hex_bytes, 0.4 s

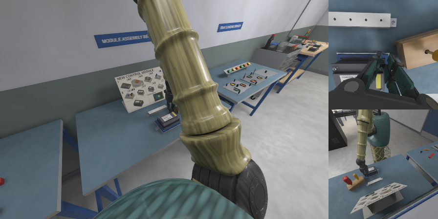R 54 585 660, 2 100 3, 95 -3 30, 17. Base. Head -43 42. Camera 1513, 0 67 74, 100 0 0

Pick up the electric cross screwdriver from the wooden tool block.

80481E5508008008007E2800800800800800
